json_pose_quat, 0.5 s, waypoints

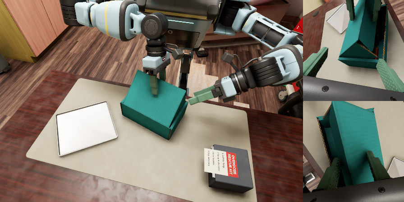R 549 -9 152, 34 17 -92, 90 -33 27, 51. L 585 120 173, 15 -81 -56, -79 24 -56, 96. Base. Camera 983 32 626, -61 -9 -79, -19 98 3
{"right": {"position": [0.549, -0.009, 0.152], "rotation": [0.030, 0.794, 0.576, 0.193], "gripper": 0.051}, "left": {"position": [0.585, 0.120, 0.173], "rotation": [0.145, 0.426, -0.775, 0.444], "gripper": 0.096}, "base": [0.000, 0.000, 0.000]}

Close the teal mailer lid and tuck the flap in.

{"right": {"position": [0.537, -0.005, 0.124], "rotation": [0.125, 0.767, 0.576, 0.254]}, "left": {"position": [0.606, 0.133, 0.156], "rotation": [0.041, 0.479, -0.761, 0.437], "gripper": 0.028}}
